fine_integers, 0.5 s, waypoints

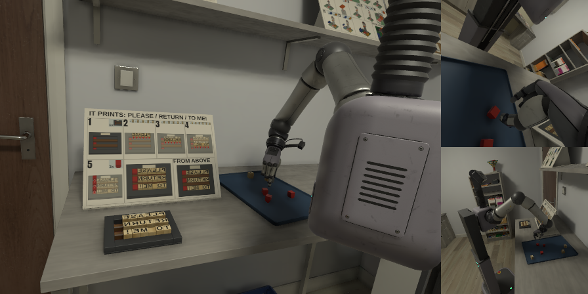R 316 -388 78, 0 0 -100, -12 99 0, 16, tips 13 19 105, 13 59 105, 6 36 62, -8 34 56. Base. Camera 74 439 379, 46 -86 -23, -86 -49 10
31592,-38837,7813,-1897,31347,3,1577,1280,1936,10462,1266,5918,10547,565,3628,6179,-818,3368,5565,0,0,0

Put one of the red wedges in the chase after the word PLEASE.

31534,-38951,3682,-1486,31370,17,1710,1280,1836,10462,1266,6018,10547,560,3662,6117,-820,3367,5575,0,5,4
